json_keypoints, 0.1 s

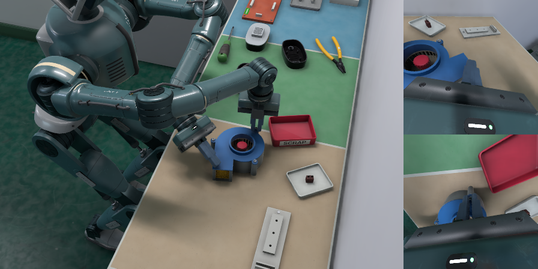R 546 -44 69, 0 0 -100, 99 14 0, 8. L 470 -204 70, 77 -45 -46, -51 -86 0, 0. Base. Camera 688 -933 1062, -22 62 -76, 95 31 -2
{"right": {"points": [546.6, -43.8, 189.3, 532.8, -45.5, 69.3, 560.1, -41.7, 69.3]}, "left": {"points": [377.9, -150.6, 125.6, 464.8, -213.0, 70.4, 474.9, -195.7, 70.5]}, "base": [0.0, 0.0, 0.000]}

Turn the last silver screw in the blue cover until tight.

{"right": {"points": [546.4, -43.8, 189.3, 534.5, -40.0, 69.3, 558.4, -47.2, 69.3]}, "left": {"points": [378.3, -150.5, 123.0, 464.7, -212.6, 66.6, 474.8, -195.3, 66.6]}, "base": [0.1, 0.0, 0.000]}
